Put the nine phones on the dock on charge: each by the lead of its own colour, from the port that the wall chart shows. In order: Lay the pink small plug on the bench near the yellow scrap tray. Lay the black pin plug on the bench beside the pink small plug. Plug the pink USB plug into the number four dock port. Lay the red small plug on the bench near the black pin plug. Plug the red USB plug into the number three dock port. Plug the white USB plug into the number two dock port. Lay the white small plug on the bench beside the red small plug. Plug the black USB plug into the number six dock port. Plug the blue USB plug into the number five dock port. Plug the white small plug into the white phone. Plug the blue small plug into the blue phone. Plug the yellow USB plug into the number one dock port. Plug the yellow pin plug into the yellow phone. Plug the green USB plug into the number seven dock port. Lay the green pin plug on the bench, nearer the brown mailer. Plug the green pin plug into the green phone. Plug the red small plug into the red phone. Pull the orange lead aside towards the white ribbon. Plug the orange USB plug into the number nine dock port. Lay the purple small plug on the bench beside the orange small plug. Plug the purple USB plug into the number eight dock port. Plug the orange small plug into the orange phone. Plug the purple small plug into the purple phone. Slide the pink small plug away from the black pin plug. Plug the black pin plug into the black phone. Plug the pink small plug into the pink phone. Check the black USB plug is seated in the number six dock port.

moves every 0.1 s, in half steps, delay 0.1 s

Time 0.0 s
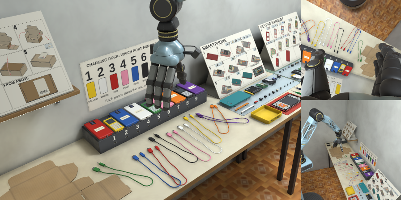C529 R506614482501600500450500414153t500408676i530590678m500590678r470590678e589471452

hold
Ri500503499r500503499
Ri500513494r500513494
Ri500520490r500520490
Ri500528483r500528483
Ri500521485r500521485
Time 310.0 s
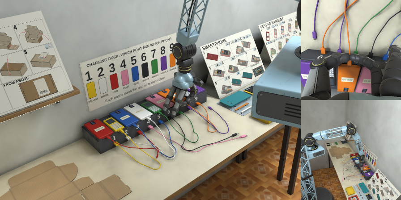C529 R526684579500600499425499434000t500486658i530614666m500506661r470612667e552510541

Rt500506497m500491495r500499500
Ri500499501m500490494r500499501
Rt500507496i500498501m500489493r500499501
R495498503493496507500i500497502r500498502
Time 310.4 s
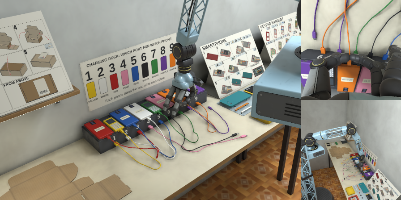C529 R526684579500600499425499433000t500486658i530613666m500505661r470612667e552510541

R495498503486492515500t500508495m500488492r500497502
R499498506484496519500i500497502m500487492r500497502
R497498507482502520500e593528534
R493498507484508519500t500509495i500496502m500486491r500497502
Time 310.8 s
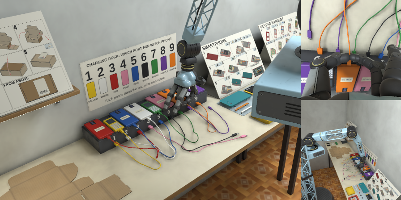C529 R526684579490599489428485432000t500486658i530609669m500505661r470609669e566513546

R493498510487514516500t500510494i500497502m500485490r500497502
R491498511493514510500i500497502r500496502
R489498513498508504500t500511494i500497502m500483489
R488496511501504502500t500511493i500497502m500483488r500497502
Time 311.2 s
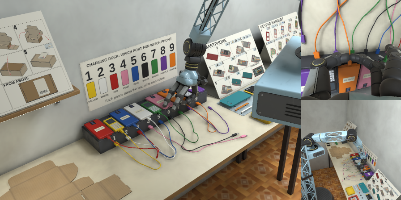C529 R525684579481597483424474440000t500487658i530605671m500505661r470605671e579517550

hold
Rt500512493i500497501m500481487r500497502
hold
Rt500513492i500497501m500480486
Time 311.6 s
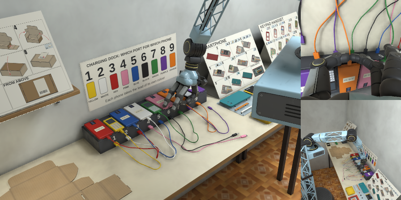C529 R525684579480597483424474441000t500487658i530602673m500505661r470602673e579517550

Rt500514491i500497502m500479485r500497501
R493498510
R498498504t500515491i500496502m500477484r500496501
R504500495r500496502
R505500494
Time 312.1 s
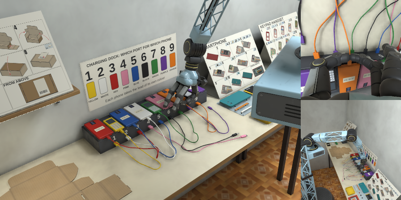C529 R525684579480597484424474441000t500487659i530597675m500505661r470597675e579517550

R504500495
Rt500514491i500498501m500479485r500498501
Rt500515490m500477483
hold
hold
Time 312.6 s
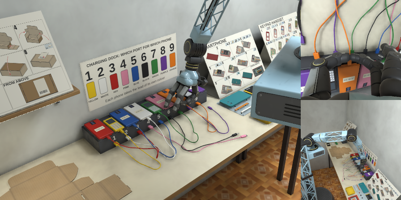C529 R525684578480597484424474441000t500487659i530595676m500505662r470595676e580516550

Rt500514491i500503499m500480485r500502499
R500498497t500506495i500515492m500492492r500509496
R502498496t500497499i500517491m500506497r500524485
R505498494t500493500i500525483m500512499r500522486
R507492490t500492500i500516489m500513499r500519486
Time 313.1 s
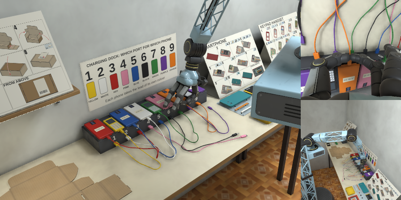C529 R525684578480597483424474441000t500487658i530606671m500507660r470605671e580516550

R512484489t500495500i500512490m500508501r500510492
R527466496503502498500r500506495
R545454505507506495500i500503497
R571466521511512495500i500505496m500499500
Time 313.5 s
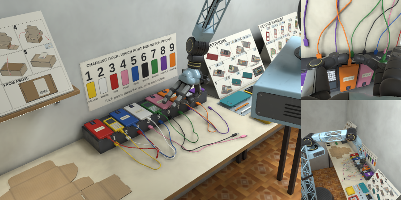C529 R529680576480597485423475441014t500480658i530621660m500518660r470624658e581511549

R593490537516516491500
R603504545517518490500i500503497
R597502544517518490500
R576502532515514490500
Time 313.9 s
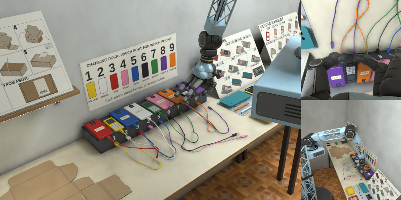C529 R547676584485599497416485448014t500480658i530625656m500517660r470625657e586503547

R549500521511508492500
R525502514507504495500
R513500508
R507500503500502497500
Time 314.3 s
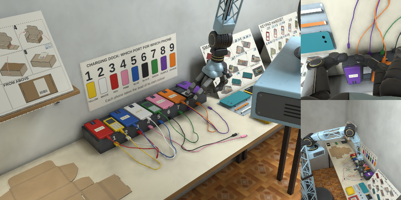C529 R560677589490599506412494454014t500480658i530625656m500517660r470625657e586501546

hold
hold
hold
hold
